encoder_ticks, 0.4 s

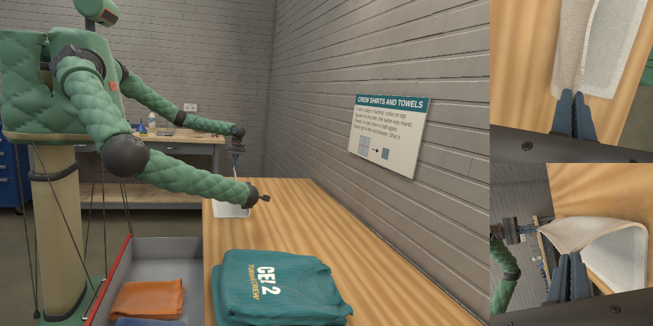R joints 48 53 -78 88 149 -44 161, 753 -214 919, 9 94 -33, 9 -34 -94, 2. L joints 50 43 -64 98 71 -86 -42, 752 205 939, -8 -17 -98, -100 0 8, 3. Torso joints 873. Base. Camera 542 -1461 1387, 16 96 -24, 99 -14 7
2599,2656,1166,3052,3749,1544,3878,2,2615,2540,1322,3161,2859,1071,1568,3,873,0,0,2048

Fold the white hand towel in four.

2563,2690,1163,3116,3721,1612,3852,0,2559,2601,1307,3282,2734,1179,1629,2,873,0,0,2048
